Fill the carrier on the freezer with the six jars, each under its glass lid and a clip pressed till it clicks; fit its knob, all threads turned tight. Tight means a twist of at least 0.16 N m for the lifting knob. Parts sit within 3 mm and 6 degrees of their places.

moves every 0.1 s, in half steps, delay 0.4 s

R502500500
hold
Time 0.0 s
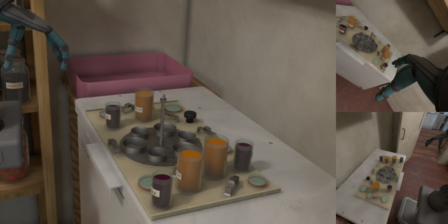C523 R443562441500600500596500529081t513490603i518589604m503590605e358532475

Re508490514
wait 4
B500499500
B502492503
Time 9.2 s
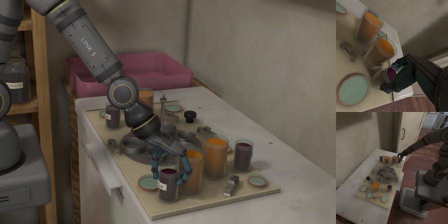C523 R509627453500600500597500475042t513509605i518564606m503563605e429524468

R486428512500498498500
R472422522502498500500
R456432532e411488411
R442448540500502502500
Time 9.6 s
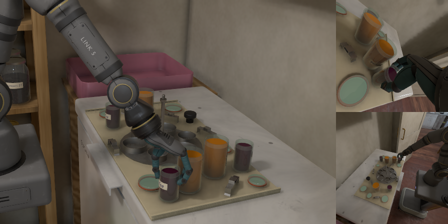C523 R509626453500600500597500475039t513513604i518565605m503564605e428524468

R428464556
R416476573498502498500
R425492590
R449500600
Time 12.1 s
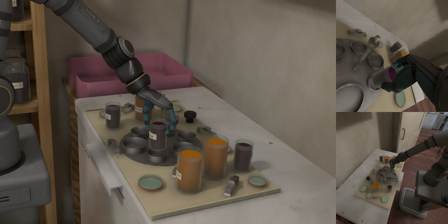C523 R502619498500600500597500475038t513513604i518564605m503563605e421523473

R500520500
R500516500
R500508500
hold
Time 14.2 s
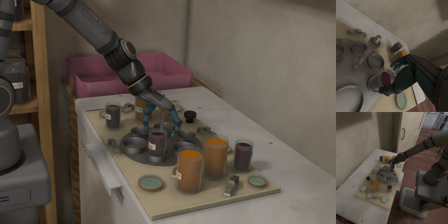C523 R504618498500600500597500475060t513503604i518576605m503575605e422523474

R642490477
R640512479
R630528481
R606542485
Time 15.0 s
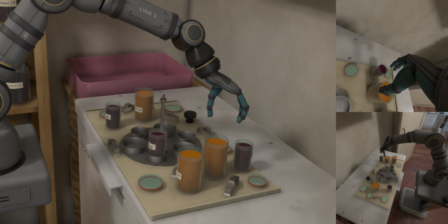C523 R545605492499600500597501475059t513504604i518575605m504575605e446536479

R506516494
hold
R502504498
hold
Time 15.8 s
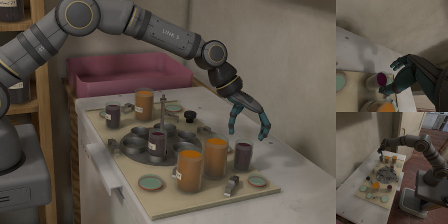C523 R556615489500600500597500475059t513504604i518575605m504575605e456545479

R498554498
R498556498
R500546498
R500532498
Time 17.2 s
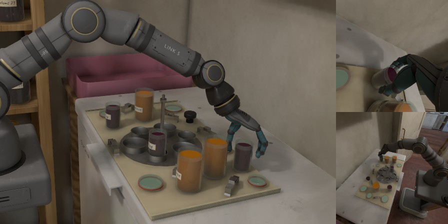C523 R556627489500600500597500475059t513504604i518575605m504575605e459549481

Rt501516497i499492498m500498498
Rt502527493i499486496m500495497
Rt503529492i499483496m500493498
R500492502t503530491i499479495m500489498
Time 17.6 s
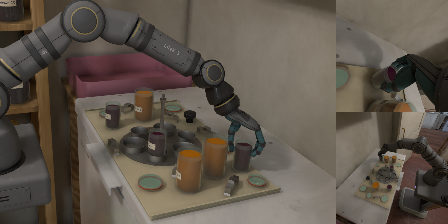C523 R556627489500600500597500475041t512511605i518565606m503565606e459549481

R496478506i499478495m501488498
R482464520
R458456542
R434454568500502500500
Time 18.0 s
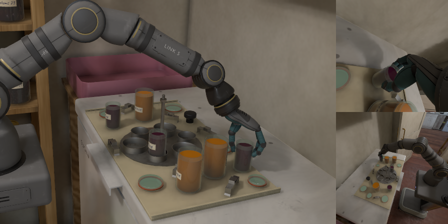C523 R556627489500600500597500475039t512514604i518566605m503565605e459549481

R415460587
R405464597
R401468601500502500500
R401470601500504500500
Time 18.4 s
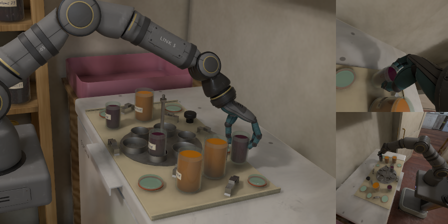C523 R552622493500600500597500475039t513514604i518566605m503565605e456546482

R403474599
R415484589
R434502570
R458516544
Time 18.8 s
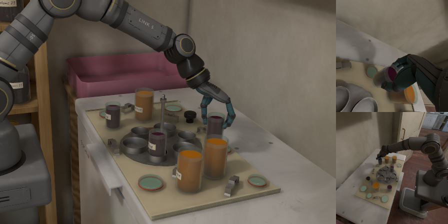C523 R537616509500600500597500474039t513514604i518565605m503565605e444539489

R480524520
R494524504
R500518498
R502510496
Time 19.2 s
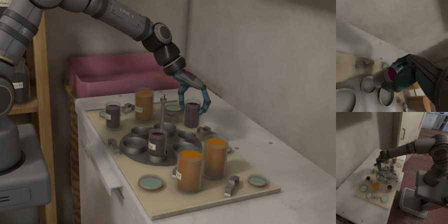C523 R523614523501600500596499473039t513514604i518565605m503564605e434535493

hold
R502500498500502500500
hold
hold
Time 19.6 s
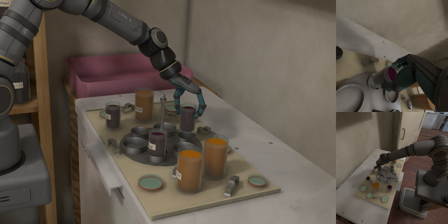C523 R522618525500600500596500473039t513514604i518565605m503564605e434536495

hold
R500506500
R498516500
R498524500
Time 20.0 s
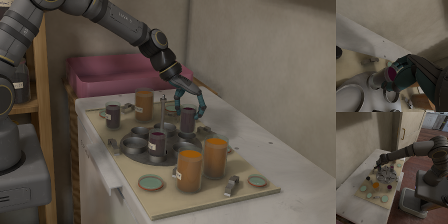C523 R522618525500600500596500472039t513514604i518565605m503564605e434537496

R498528500
R498528500
R500526500
R500520498
R500514498
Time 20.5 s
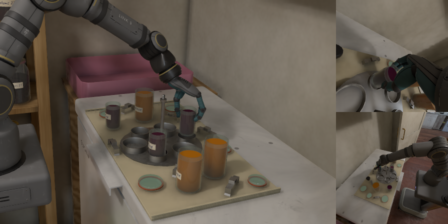C523 R522621525500600500596500472039t513514604i518565605m503564605e434538497

hold
hold
R500502500
hold
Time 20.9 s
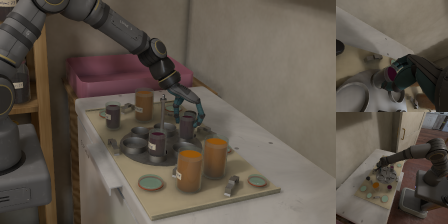C523 R522625525500600500596500472039t513514604i518566605m503565605e435539499

hold
Rt501516497i500489499m500494499
R500500500t501500500i500499500m500499500
Rt500499500i500501500m500501500
R500498500t500498500i500501500m500502500
Rt500498500i500502500m500502500
R500494498t500498500i500502500m500502500
R500484498t500492500i500508500m500508500
R502470494t500488500i500513500m501515499
R506448484t500486500i500514500m501515500
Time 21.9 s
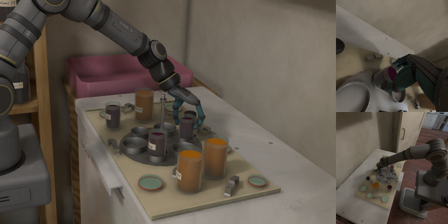C523 R522626525500600500596500472043t513512605i518568605m503567606e435540499

R512434468i500508500m500508500
R522430442t500495500i500501500
R531438416
R539452394
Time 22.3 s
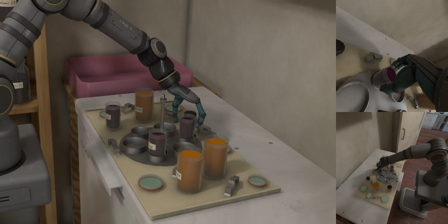C523 R521624525500600500596500472057t512506605i518575606m503574606e435539498

R543460384
R543466380
R543468382
R539474390
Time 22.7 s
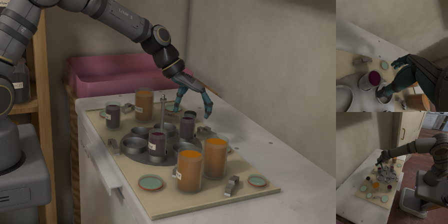C523 R524613518500600500596500472074t512496605i518582606m503582606e434534491

R535482402
R526500424
R518516446
R512524470
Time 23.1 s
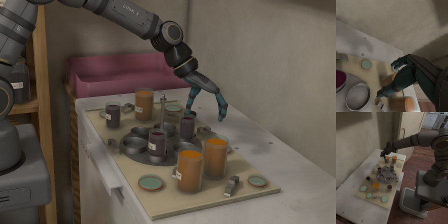C523 R531607498500600500596500472074t512496605i518582606m503582606e436531483

R508524484
R506518490
R504512494
hold
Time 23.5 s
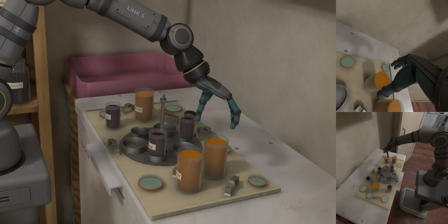C523 R536606485500600500596500472074t512496605i518582606m503582606e438530478

R502504498
hold
hold
hold
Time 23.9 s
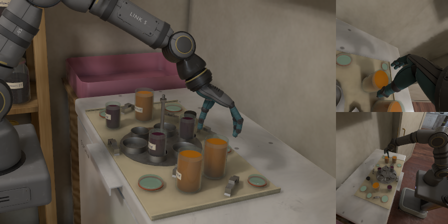C523 R537610482500600500596500472074t512496605i518582606m503582606e440531478

R500518500
R500536500
R500552500
R500554500
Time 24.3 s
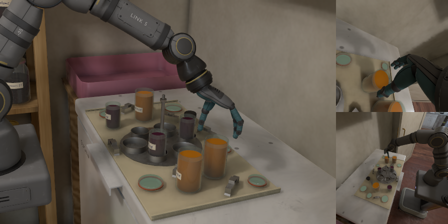C523 R537610482500600500596500472074t512496605i518582606m503582606e440532478

R500546500
R500532500
R502518498
hold
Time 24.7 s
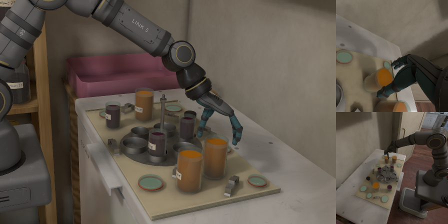C523 R537616482500600500596500472074t512496605i518582606m503582606e442533479

hold
R500500500
hold
hold
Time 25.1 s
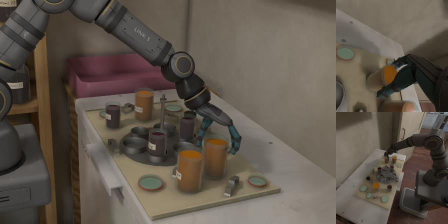C523 R537621482500600500596500472074t512496605i518582606m503582606e444535481

Rt500504500i500496500m500495500
Rt500510500i500491500m500490500
Rt500510500i500490500m500489500
Rt500510500i500491500m500488500
Rt500499500i500492500m500495500
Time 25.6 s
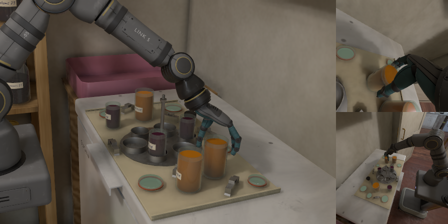C523 R537621482500600500596500472073t512496605i518582606m503582606e444535481

Rt500503500i500499500m500499499
Rt501516499i499493499m500496498
Rt502529496i499486498m500493498
R500492500t502532495i499482498m501490498
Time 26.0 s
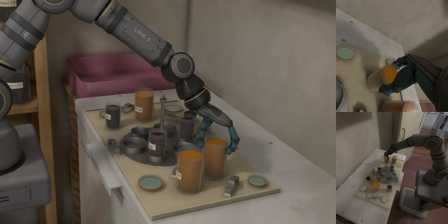C523 R538621482500600500596500472056t512503605i518571606m503571606e444535481

R498480502t502531494i499480497m501488498
R488464514t502531494i499479497m501487498
R472450536
R454442562500502500500
R435444584500504500500
R429452594
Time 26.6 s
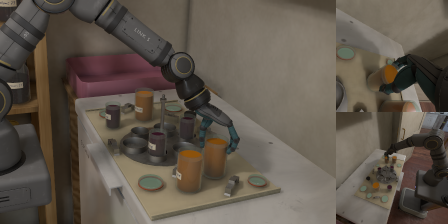C523 R537621482500600500596500472053t513506605i518572605m503571605e444535481

R429462592500504500500
R442478576
R460498554
R476514530
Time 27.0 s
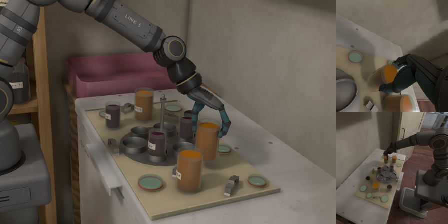C523 R531613491500600500596500471053t513506605i518572605m503571605e436531482

R490524512
R498520502t500531494
R502514498
R502508496
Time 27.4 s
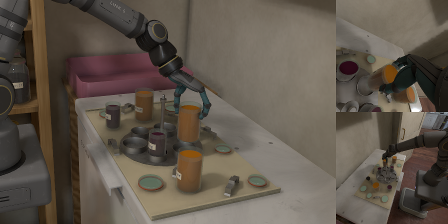C523 R521609504501600500595499469053t513506605i518572605m503571605e428528484

hold
hold
hold
hold
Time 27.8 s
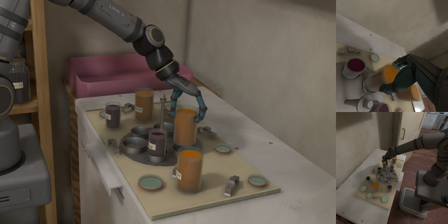C523 R520612506500600500595500469053t513506605i518572605m503571605e429529486

hold
R500506502
R500514502500502500500
R500524502
R500528502
R500528500
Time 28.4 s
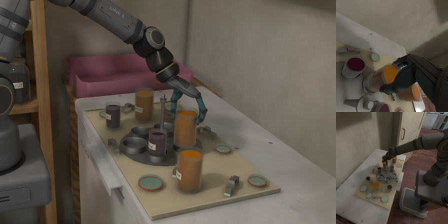C523 R520613505500600500595500469053t512506605i518572605m503571605e429529486

R500524500
R500518498
R500514498
hold
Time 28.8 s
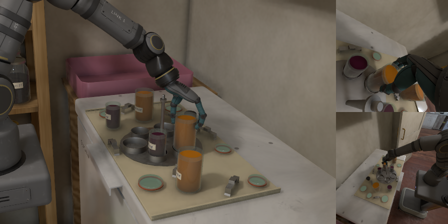C523 R520617506500600500595500469053t512506605i518572605m503571605e430530488

hold
hold
R500502500t501516498i500489499m500493499
Rt501500500i500500501m500499500
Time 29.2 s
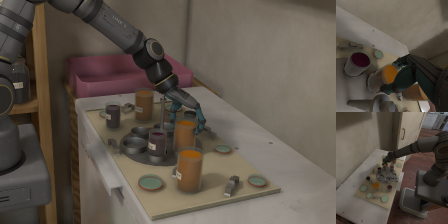C523 R520621506500600500595500469053t512506605i518572605m503571605e431532490

R500500500t500499500i500501500m500501500
Rt500499500i500502500m500502500
R500498500t500499500i500502500m500502500
R500494500t500498500i500502500m500503500
R502482498t500492500i500508500m501509500
R502466494
R502446480500502500500t501495500
R502434462500504502500m500502500
R502436430500506502500
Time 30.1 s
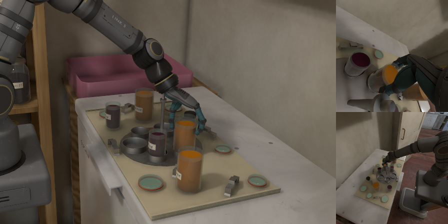C523 R519620506500600500595500469060t512503604i518576606m503575605e431532490

R503450400500506500500
R503464376500508500500
R503472366500508500500
R503478368500508500500
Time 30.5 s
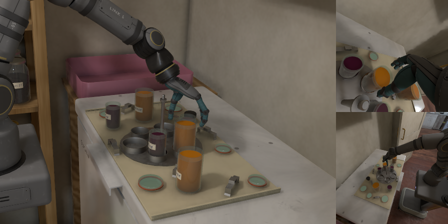C523 R520612503500600500595500467073t513497604i518582606m503582605e429529486

R501486378500506500500
R501502402
R500516428498504500500
R502526456
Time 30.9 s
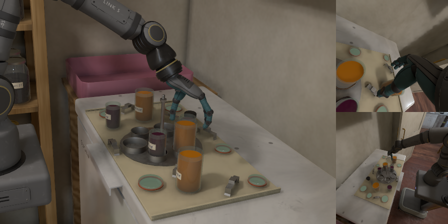C523 R520606483500600500593500464073t513497604i518582606m503582605e426525476

R504528476
R504522488
R504514492
R504508496
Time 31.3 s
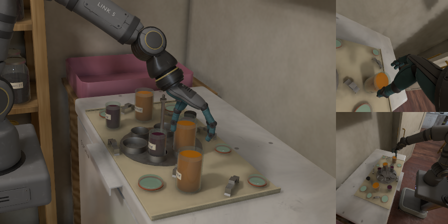C523 R520606467500600500592500461073t513497604i518582606m503582605e425524471

hold
hold
hold
R500518500
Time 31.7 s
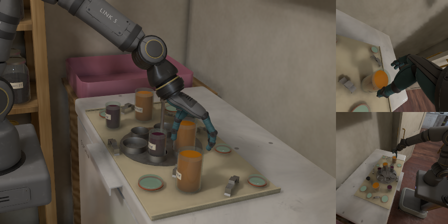C523 R521610465500600500592499461073t513497604i518582606m503582605e427524472

R500538500
R500554500502500502500
R500556500
R500546498
R500534500500500500500
